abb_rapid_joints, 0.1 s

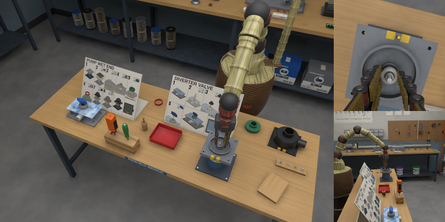R joints 21 25 24 80 0 50 -14, 628 -235 187, 0 0 -100, -12 -99 0, 28. Torso joints 248. Base. Camera 1441 -450 1259, -69 -4 -72, -4 100 -2
MoveAbsJ [21.5,24.8,24.2,80.2,-0.1,50.5,-14.4], vmax, fine, tool0;
g_MoveTo 27.8;
Set_torso [247.9];
Set_base [0.0,0.0,0.0];

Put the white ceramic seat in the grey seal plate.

MoveAbsJ [21.5,25.1,24.4,80.2,-0.1,50.0,-14.4], vmax, fine, tool0;
g_MoveTo 16.7;
